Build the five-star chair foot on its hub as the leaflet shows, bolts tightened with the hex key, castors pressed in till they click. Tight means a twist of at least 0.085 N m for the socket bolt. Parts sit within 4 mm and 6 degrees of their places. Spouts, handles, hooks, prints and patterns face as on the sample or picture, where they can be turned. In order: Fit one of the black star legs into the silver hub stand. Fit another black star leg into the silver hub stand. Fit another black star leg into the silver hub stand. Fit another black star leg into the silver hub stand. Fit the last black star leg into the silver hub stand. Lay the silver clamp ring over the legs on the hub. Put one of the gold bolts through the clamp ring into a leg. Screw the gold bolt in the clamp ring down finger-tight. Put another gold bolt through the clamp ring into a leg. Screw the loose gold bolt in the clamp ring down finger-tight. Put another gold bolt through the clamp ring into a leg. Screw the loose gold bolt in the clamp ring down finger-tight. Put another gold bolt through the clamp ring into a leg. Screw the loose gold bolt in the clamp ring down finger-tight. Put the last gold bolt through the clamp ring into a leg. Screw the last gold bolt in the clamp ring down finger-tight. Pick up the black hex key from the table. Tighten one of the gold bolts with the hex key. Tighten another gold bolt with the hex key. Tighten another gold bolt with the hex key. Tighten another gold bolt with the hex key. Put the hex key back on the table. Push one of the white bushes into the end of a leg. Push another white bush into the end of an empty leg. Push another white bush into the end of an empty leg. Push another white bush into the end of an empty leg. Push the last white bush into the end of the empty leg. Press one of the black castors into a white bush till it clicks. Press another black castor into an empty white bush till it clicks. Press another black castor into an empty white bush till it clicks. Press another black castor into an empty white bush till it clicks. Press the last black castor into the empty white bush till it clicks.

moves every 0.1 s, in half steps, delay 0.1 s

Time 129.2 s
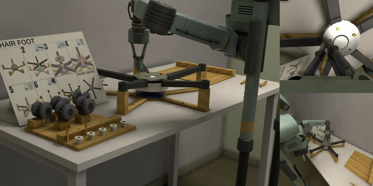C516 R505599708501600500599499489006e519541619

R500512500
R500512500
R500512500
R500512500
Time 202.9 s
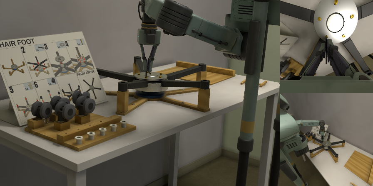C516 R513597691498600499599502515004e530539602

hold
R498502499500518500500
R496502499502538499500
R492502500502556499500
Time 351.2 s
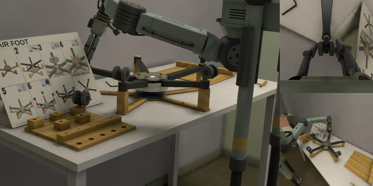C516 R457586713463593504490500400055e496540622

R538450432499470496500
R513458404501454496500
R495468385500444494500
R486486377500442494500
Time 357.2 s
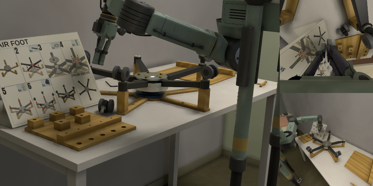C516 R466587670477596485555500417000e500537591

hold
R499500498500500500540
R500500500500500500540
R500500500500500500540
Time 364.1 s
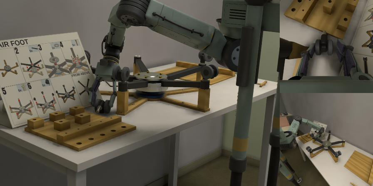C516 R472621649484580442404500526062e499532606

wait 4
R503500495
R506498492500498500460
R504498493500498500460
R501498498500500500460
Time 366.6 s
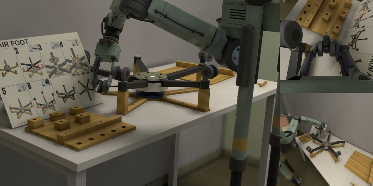C516 R471601655484581444404501528048e502526605

R538428591515578460500
R538442591515580460500
R532458580510586464500
R524470566505594467500
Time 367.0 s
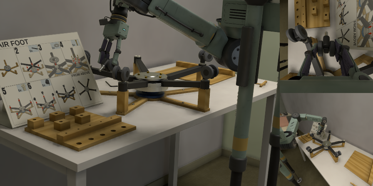C516 R478586672482590460431517570048e504523608

R521478556502596470500
R521482556500596473500e485528513
R519486557501594475500
R517488557501594475500
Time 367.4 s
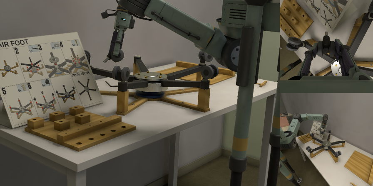C516 R483580687481595477504524597048e500528611

R518488559501596481500
R519490563502600487500
R520492565502600493500e494510523
R517494564503598495500
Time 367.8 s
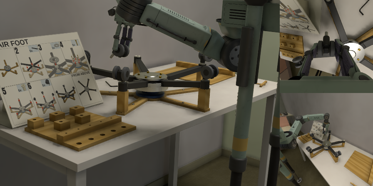C516 R486578698482598489561520577048e499532615

R518496566503600495500
R518498566503600495500
R518498566500600500500
R518498566502600506500
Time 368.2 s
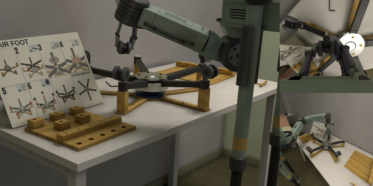C516 R490577711483598503597516520048e497536621

R518500566502600512500
R517500564502598514500
R518500566501600516500
R518500566501598516500
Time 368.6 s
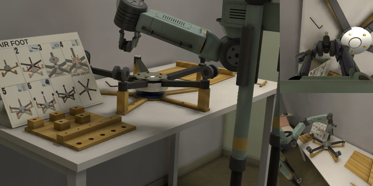C516 R494577724483597515585523453048e496540628

R518502566501598518500
R515502564502598520500
R516504566502598527500
R516504566502596533500
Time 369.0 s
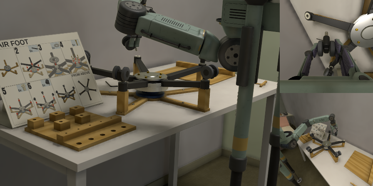C516 R497577738485595527533530411048e496544635

R516504566502594535500
R514504567502596535500
R514504567502594535500
R512506569501592537500
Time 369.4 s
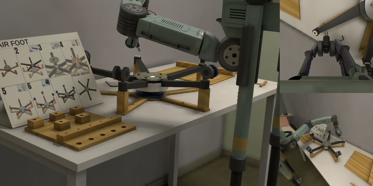C516 R500578752486592538463530412048e497546642

R514506569501588539500
R514508567502584541500
R510510555503572537500
R508512541502556529500e506518521
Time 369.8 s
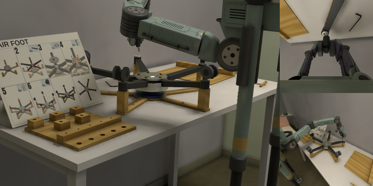C516 R503580767488587547409510459048e500549652

R505516524501534518500e502520512
R503518511
R501514504501504502500
hold
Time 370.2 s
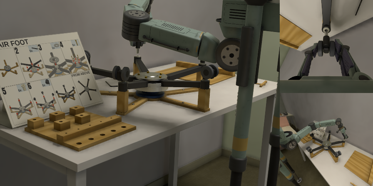C516 R504583772489586550402500479048e501552654

hold
R500498500
hold
hold
hold
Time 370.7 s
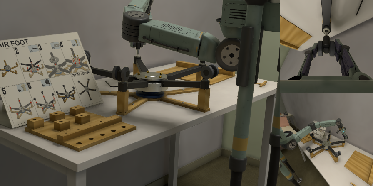C516 R504584772489586550402500479048e501553654

R500502500
R501504502
R501508502
R500510500
R499512498
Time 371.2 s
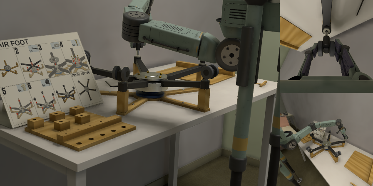C516 R504585772489586550402500479048e501553654

R500512500
R500508500
hold
hold
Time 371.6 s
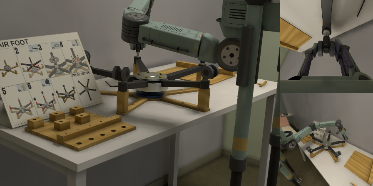C516 R504587772489586550402500479048e500554654

hold
R500508500
R500516500
R500524500
R500524500
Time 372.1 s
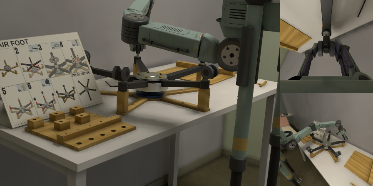C516 R504589772489586550402500479048e500555654

R499526502
R499528502
R499538504
R499544504
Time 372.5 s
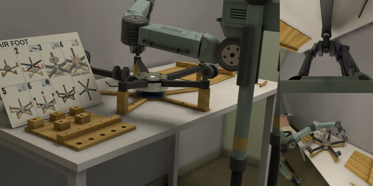C516 R504591772489585551402500479048e500556653

R499544504
hold
hold
R499524502
R501508502
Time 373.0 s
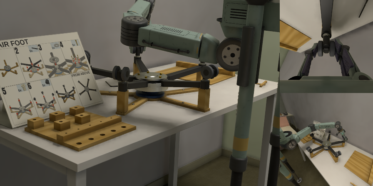C516 R504591772489584553402500479048e499557652

R501502502
R501496502
hold
hold
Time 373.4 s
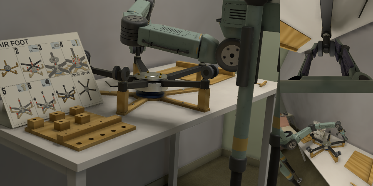C516 R504591772489585551402500479048e499556653

R501498502
R501500502498500501510
R501500502498500501507
hold
hold
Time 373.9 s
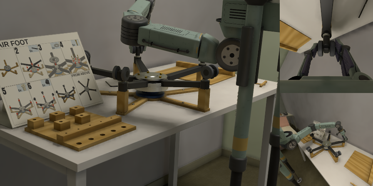C516 R504591772489585551402500479053e500556653

hold
hold
R501492489
R504482478
R509464460
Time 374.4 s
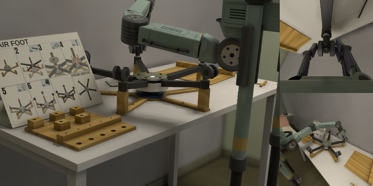C516 R504591772489586550402500479055e500555653

R515448445499500498530
R521434437
R527426436
R530422439
